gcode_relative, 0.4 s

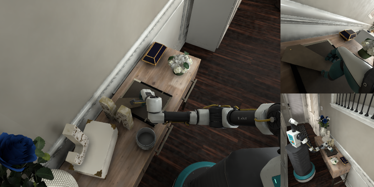R 459 -529 810, 25 -6 -97, 2 -100 7, 41, tips 15 19 124, 21 71 125, 5 80 125, -12 78 121, -28 73 109. Base. Camera 433 14 1798, 3 -52 -86, -100 4 -6

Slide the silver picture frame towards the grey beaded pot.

G91 G1 X-41.4 Y26.7 Z0.2 A0.0 B0.1 C-5.9 S22.0
M100 (thumb) 0.5 4.7 -0.6
M100 (index) 0.0 -2.3 -0.3
M100 (middle) 0.5 -1.2 -0.3
